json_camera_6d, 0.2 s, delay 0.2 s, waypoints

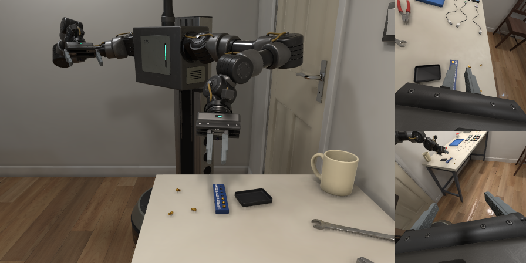R -458 -284 1208, 46 70 -54, -83 13 -54, 110. L 47 64 706, -8 84 -54, -100 -5 6, 23. Camera 386, 0 -95 -31
{"right": {"position": [-0.458, -0.284, 1.208], "rotation": [0.306, -0.701, -0.644, -0.833, 0.130, -0.538], "gripper": 0.110}, "left": {"position": [0.047, 0.064, 0.706], "rotation": [-0.026, -0.546, -0.837, -0.997, -0.051, 0.064], "gripper": 0.023}}

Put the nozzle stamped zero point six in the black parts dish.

{"right": {"position": [-0.458, -0.284, 1.208], "rotation": [0.306, -0.702, -0.643, -0.832, 0.131, -0.539], "gripper": 0.110}, "left": {"position": [0.061, 0.113, 0.694], "rotation": [0.017, -0.538, -0.843, -1.000, 0.005, -0.024], "gripper": 0.023}}
